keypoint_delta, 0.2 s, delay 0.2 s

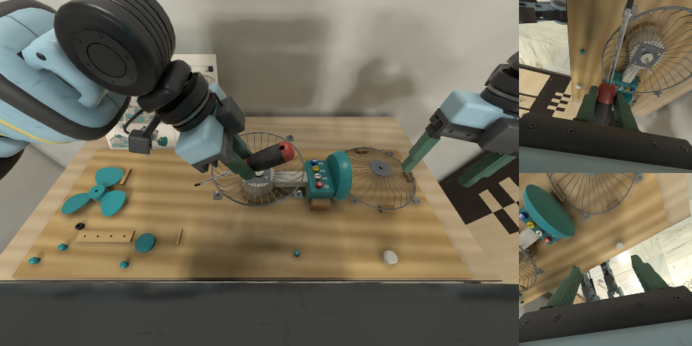R 306 258 186, -6 99 -14, 94 1 -33, 80. L -21 251 196, 47 88 1, -4 0 100, 27. Base. Head 0 55. Camera 516, 0 82 58, 100 0 0

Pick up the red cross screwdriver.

R447448543477479500382479443 L491503554548467471545467523 B500500500
